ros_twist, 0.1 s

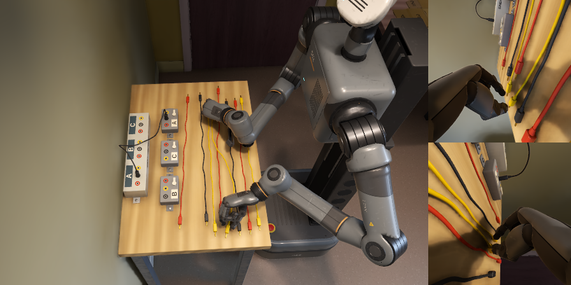R 418 -172 30, -9 -70 -71, 92 -33 21, 1, tips 17 34 123, 25 58 124, 6 44 74, -13 40 66. L 393 301 37, 28 65 -71, -96 18 -21, 6, tips 16 -31 124, 25 -62 125, 6 -44 74, -13 -40 67. Base. Camera 480 724 1187, -4 -54 -84, -100 6 1

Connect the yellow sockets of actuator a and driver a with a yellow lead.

right_twist: {linear: {x: -0.001, y: -0.004, z: -0.033}, angular: {x: -0.01, y: 0.00, z: 0.03}}
right_gripper: {position: 0.003}
right_thumb: {thumb_x: 0.000, thumb_y: 0.000, thumb_z: 0.000}
right_index: {index_x: 0.000, index_y: 0.000, index_z: 0.000}
right_middle: {middle_x: 0.000, middle_y: 0.000, middle_z: 0.000}
right_ring: {ring_x: 0.000, ring_y: 0.000, ring_z: 0.000}
left_twist: {linear: {x: 0.001, y: -0.004, z: -0.039}, angular: {x: 0.00, y: 0.00, z: 0.00}}
left_gripper: {position: 0.005}
left_thumb: {thumb_x: 0.000, thumb_y: 0.000, thumb_z: 0.000}
left_index: {index_x: 0.000, index_y: 0.000, index_z: 0.000}
left_middle: {middle_x: 0.000, middle_y: 0.000, middle_z: 0.000}
left_ring: {ring_x: 0.000, ring_y: 0.000, ring_z: 0.000}
cmd_vel: {linear: {x: 0.000, y: 0.000}, angular: {z: 0.00}}
